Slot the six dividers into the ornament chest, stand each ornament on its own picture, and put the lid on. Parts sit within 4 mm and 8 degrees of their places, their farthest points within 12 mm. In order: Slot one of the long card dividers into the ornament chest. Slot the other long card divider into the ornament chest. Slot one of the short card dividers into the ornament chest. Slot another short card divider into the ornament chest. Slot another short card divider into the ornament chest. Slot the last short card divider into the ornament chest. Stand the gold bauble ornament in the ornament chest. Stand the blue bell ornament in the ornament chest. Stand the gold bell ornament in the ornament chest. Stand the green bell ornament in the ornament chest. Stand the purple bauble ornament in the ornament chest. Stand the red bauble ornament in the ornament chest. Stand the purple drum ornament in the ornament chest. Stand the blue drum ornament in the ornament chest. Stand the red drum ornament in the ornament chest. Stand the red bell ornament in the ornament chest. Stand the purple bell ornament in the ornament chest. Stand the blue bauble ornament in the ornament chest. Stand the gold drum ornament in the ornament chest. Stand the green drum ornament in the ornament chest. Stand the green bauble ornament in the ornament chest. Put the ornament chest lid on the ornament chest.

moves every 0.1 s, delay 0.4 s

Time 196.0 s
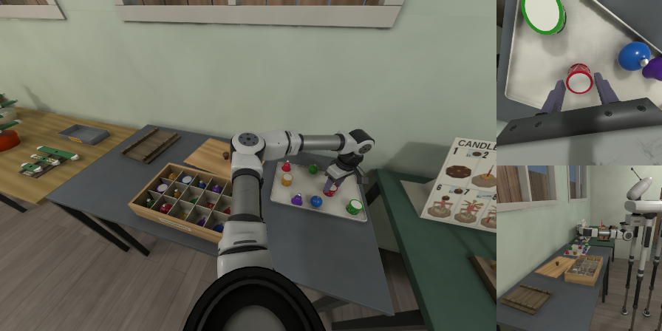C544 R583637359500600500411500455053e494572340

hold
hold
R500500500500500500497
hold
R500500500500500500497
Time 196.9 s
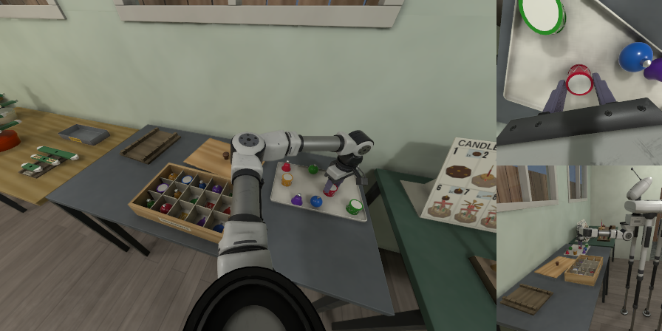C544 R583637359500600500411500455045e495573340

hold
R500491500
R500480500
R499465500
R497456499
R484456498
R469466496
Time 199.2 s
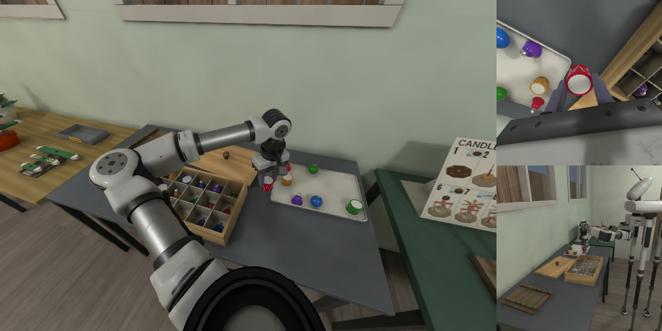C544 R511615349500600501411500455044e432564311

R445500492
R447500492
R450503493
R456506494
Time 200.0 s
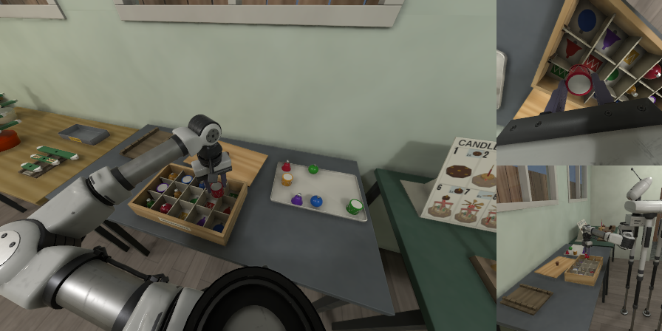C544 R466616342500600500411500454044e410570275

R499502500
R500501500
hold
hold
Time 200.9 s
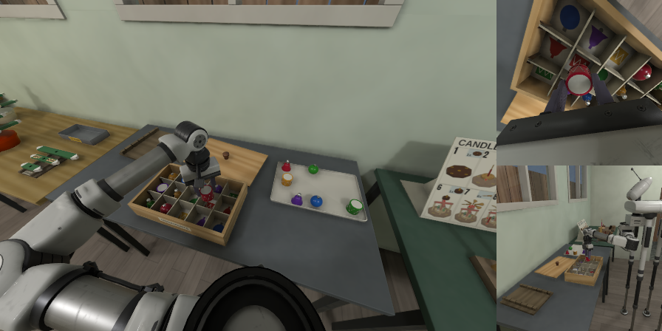C544 R459620341500600500411500454044e408573268

R500520500
R500511500
R500506500
hold
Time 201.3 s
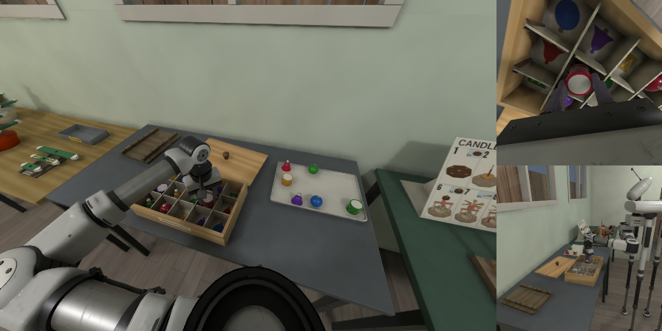C544 R459632341500600500411500454044e408578267

hold
hold
R500500500500500500503
hold
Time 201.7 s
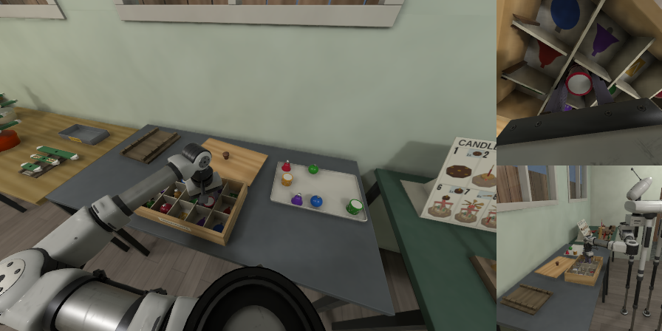C544 R459636341500600500411500454044e408581267

R500496500
R500488500
R500478500e500493501
R500470500
R507469504
R518472512
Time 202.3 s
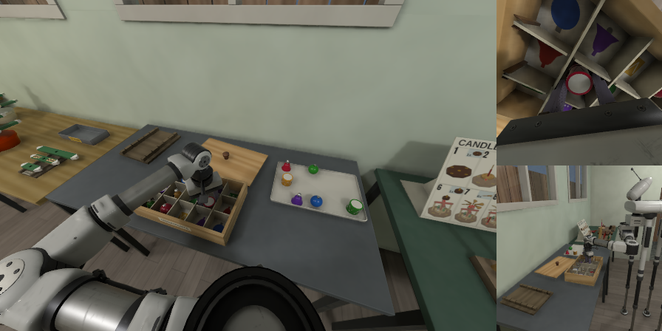C544 R459635341500600500411500454047e408581267

R531481521500500500497
R540492527
R545498529
R547500530
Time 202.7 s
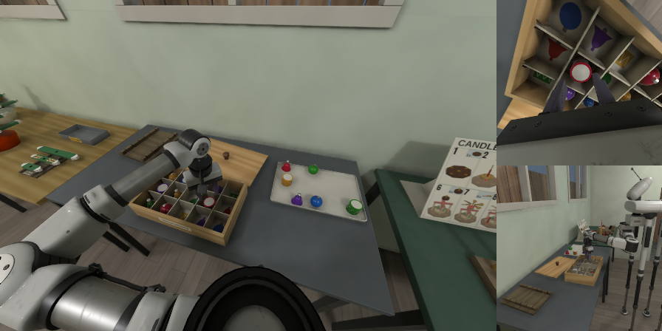C544 R461623342500600500411500454047e408576268

R547500530500500500497
R547501530
R547500530501501500497
R547500530
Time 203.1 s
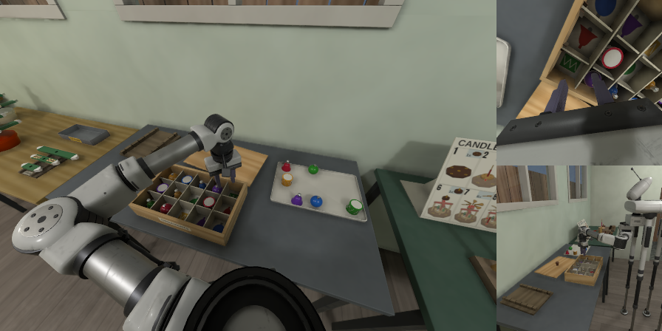C544 R478620353500600500411500454044e414572286

R546500530501500500497
R546500530
R546500530500500500497
R547500530
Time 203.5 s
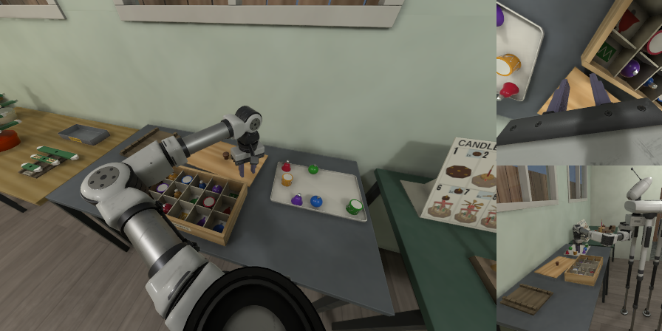C544 R498620366500600500411500455038e427570306

R547500530501500499497
R546500530
R544504529501500500497
R541509527
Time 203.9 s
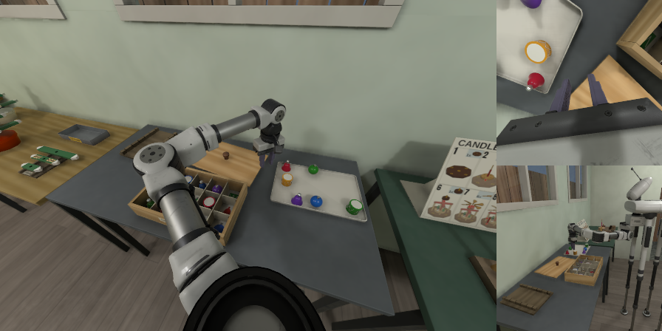C544 R517620378500600499411499455032e444569322

R531513520
R517514512
R506512505
R501508502
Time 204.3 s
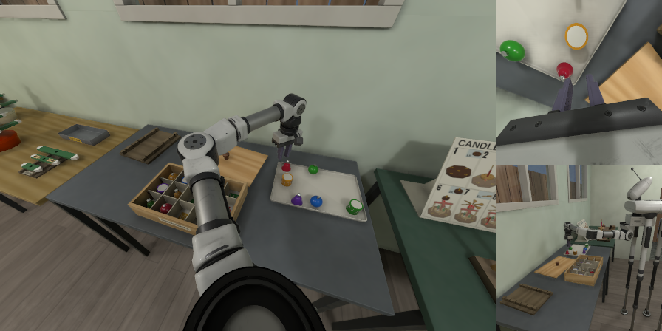C544 R537621390500600499411500455026e464569333

R500504501
hold
hold
hold
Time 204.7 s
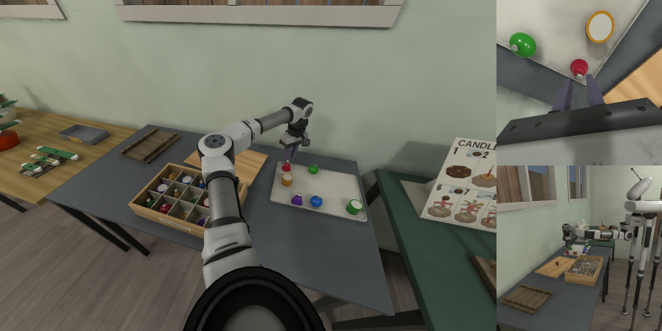C544 R544626395500600500411500455026e475571337

R500507500500500500497
R500513501
R499515501
R499512500
R500509500
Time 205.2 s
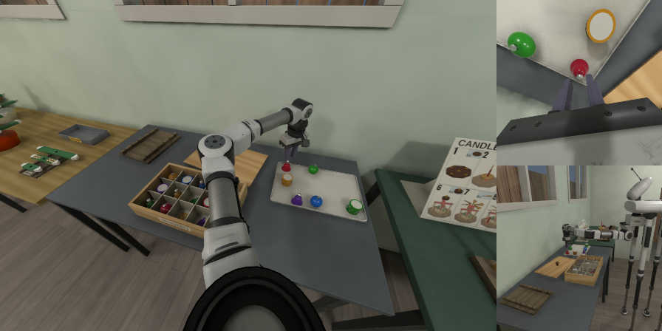C544 R543627395500600500411500455026e474572337

R500505500500500500497
R500502500
hold
R500500500500500500497
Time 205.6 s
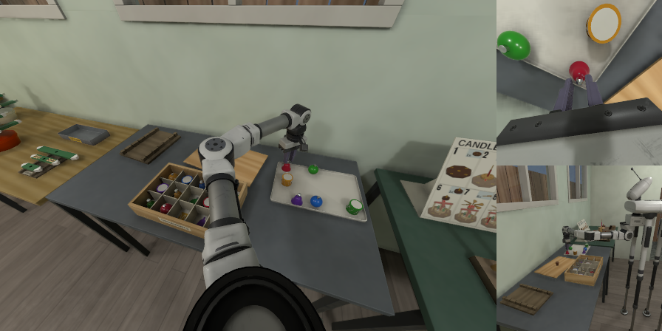C544 R543632395500600500411500455023e474575337

hold
R500500500500500500497
hold
R500500500500500500497
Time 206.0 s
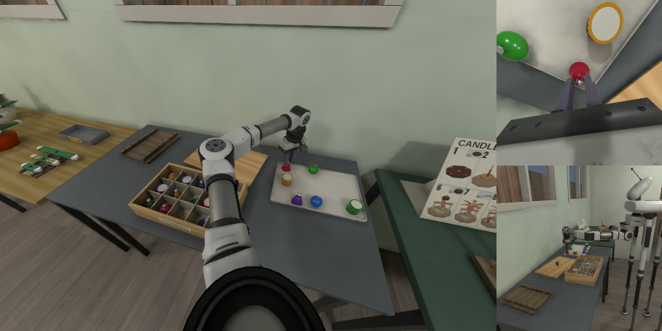C544 R543633395500600500411500455017e474575337

hold
R500500500500500500497
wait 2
R500491500
R500480500
R500465500
R498456498
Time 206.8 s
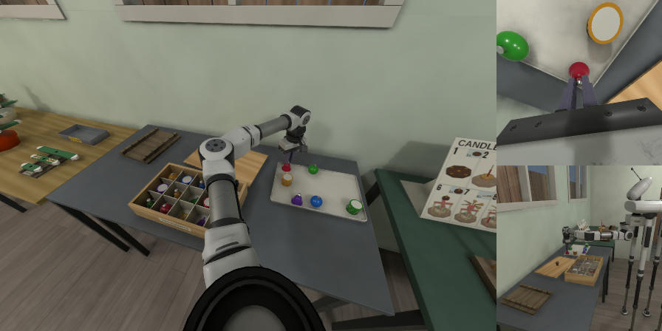C544 R543633395500600500411500455012e474575337

R488456489
R476466478
R465481470
R461493466e452500480
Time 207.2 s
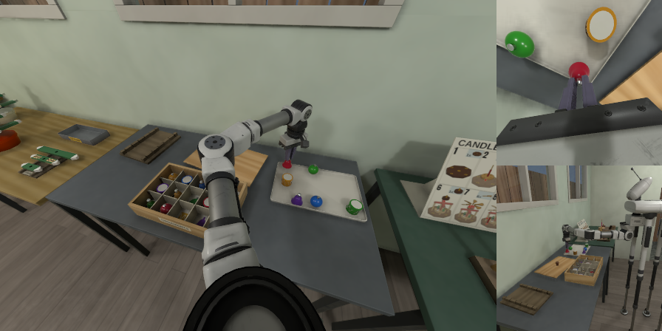C544 R543626395500600500411500455012e474571337

R458500463
R458501463
R458501463
R459501463
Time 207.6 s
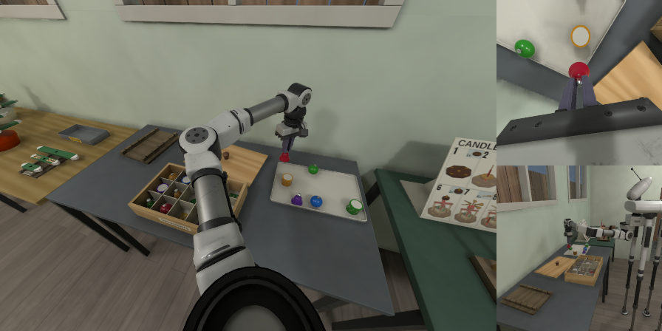C544 R535611387500600500411500455012e464564332

R458501462
R458501462499500499500
R458501462
R458501463
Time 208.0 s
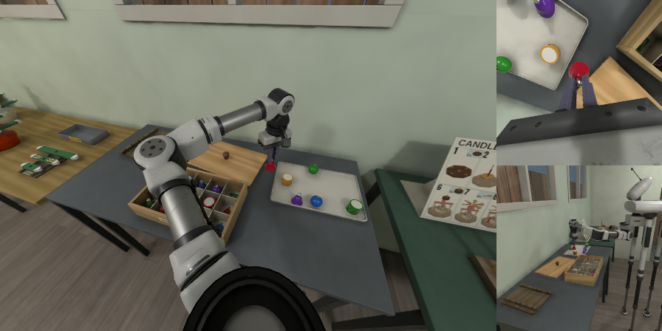C544 R517611372500600501411500455012e443564321

R459500463
R459501463e471492447
R461503466e476490447
R466505469
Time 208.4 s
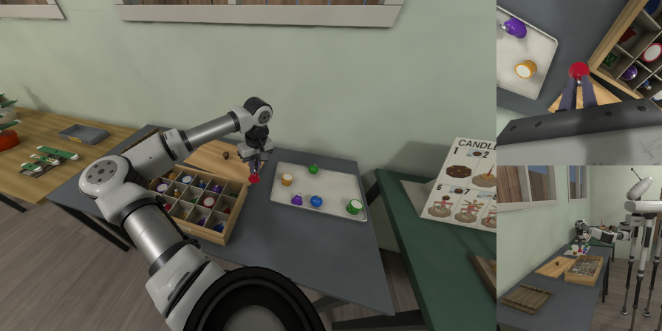C544 R500611357500600501411501455012e426566305

R477507479
R487508488
R494507495
R498505498
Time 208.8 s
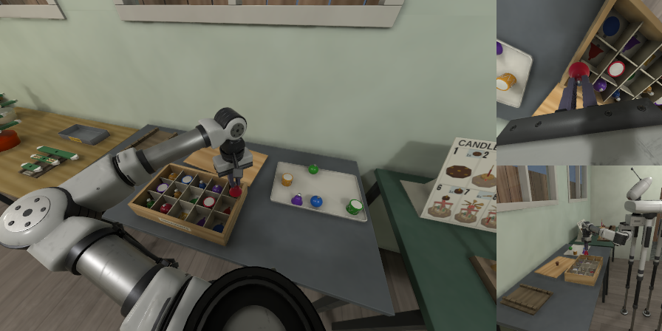C544 R483612342500600501411500455012e414565284

hold
hold
hold
R500509500
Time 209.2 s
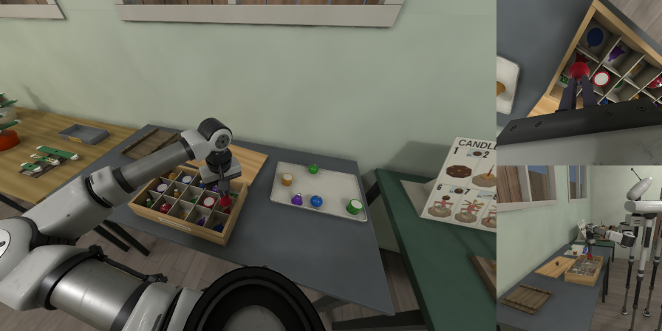C544 R476615335500600500411500455012e410567274

R500520499
R500530499
R500533500
R500528500
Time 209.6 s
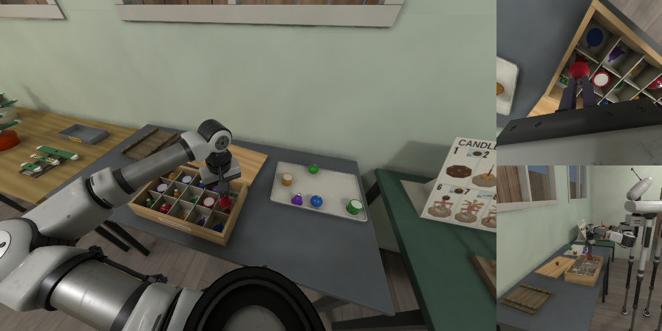C544 R476615335500600500411500455012e410567274

R500520499
R500512500
R500506500
hold
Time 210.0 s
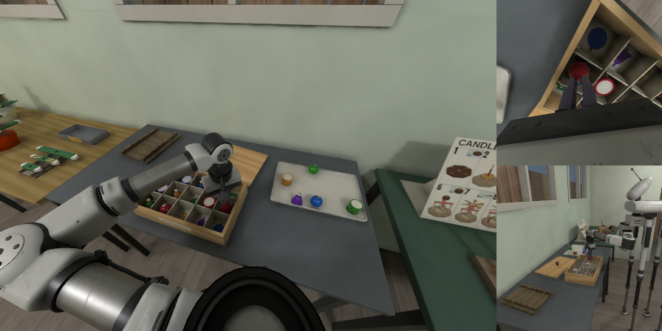C544 R476626335500600500411500455012e410573274

hold
R500501500500500500508
hold
hold
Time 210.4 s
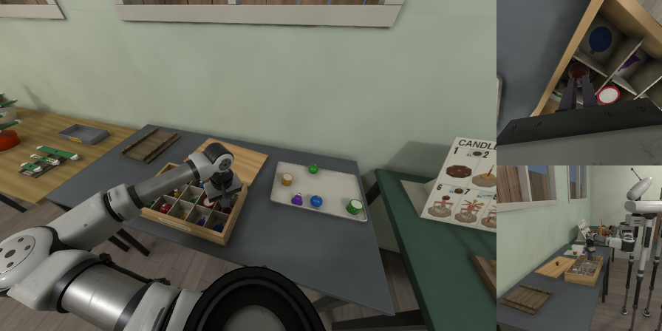C544 R476632335500600500411500455012e409576274

hold
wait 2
R500499500
R500494500
R500488500
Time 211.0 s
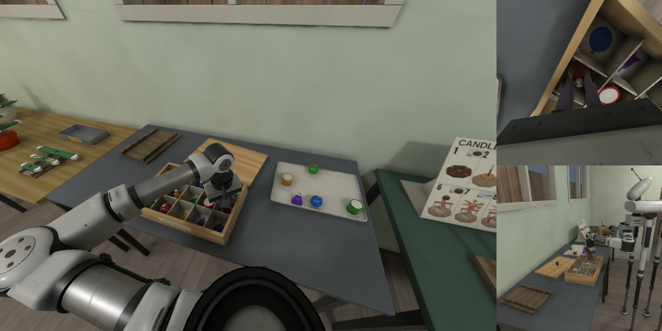C544 R476632335500600500411500455020e409576274

R500482500
R501479500
R510477502
R522479504
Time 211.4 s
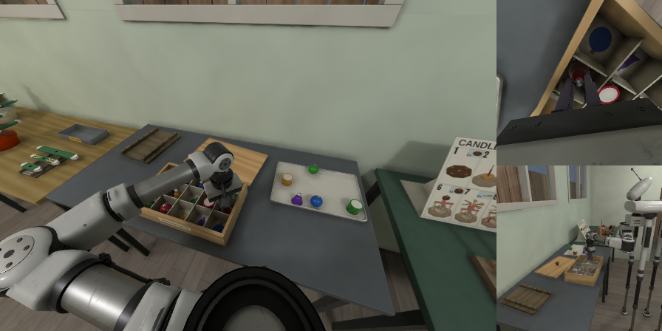C544 R476631335500600500411500455020e409575273

R537487507
R547495509500500500503
R553499510
R553500509
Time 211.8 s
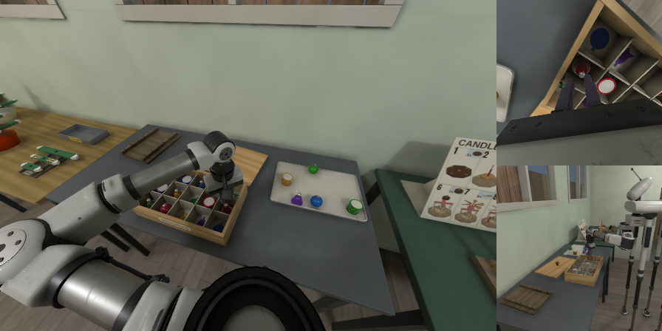C544 R478622336500600500411500455020e410571275

R554501509
R553501509
R553500510
R553500509
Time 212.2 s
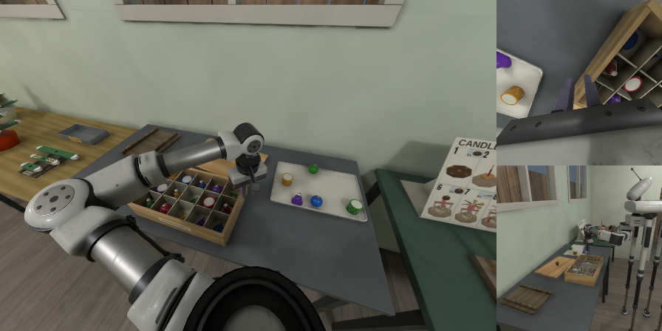C544 R498619339500600500411500455022e418566292

R553501509
R552502509500500500503
R548506508
R541511507501500500500
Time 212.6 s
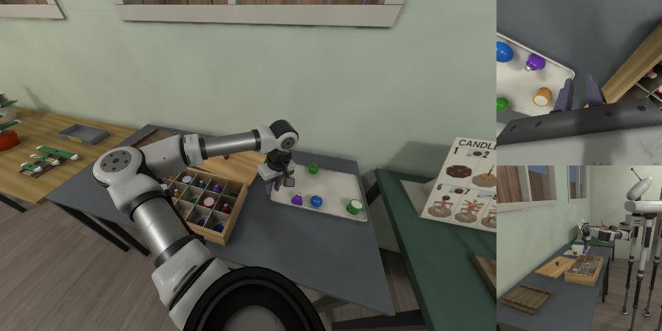C544 R520620343500600500411500455023e433564312

R526514505
R512513502
R504509501
R501505500
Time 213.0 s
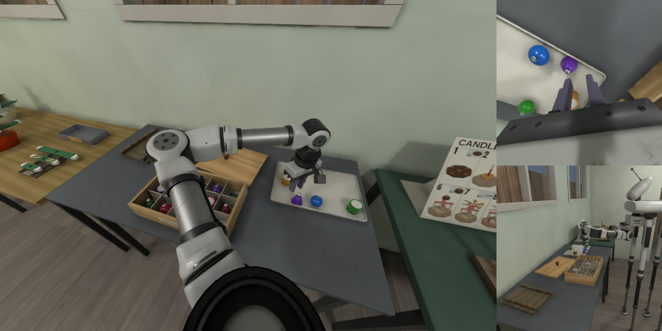C544 R541621346500600499411499455026e451563326

hold
hold
R499500500
hold
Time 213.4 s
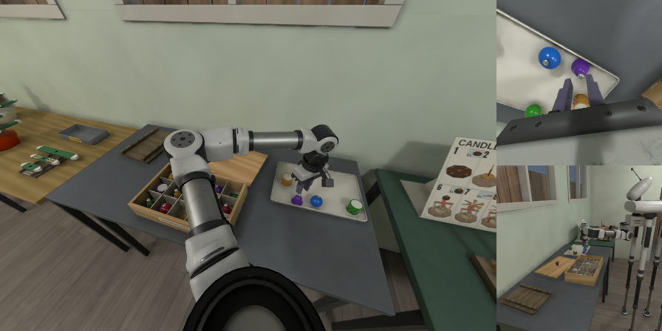C544 R547626347500600500411500455026e458565330

hold
R499500500
R498500501
R498500501
hold
R499500500
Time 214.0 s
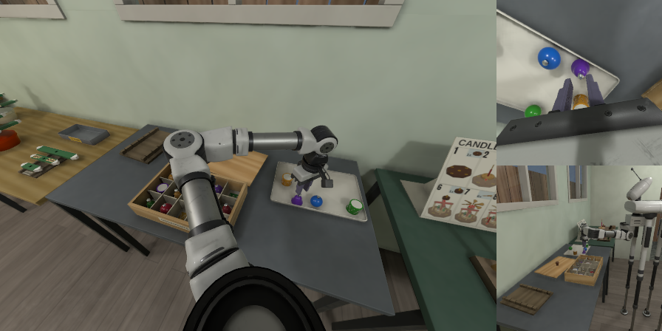C544 R547626347500600500411500455026e458565330

hold
hold
hold
R500507500500500500497
R500514500
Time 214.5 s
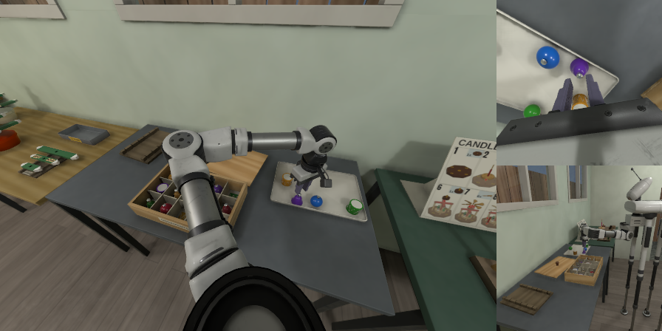C544 R546626347500600500411500455026e457565330

R501516500
R501512500
R500508500
R499505500500500500497
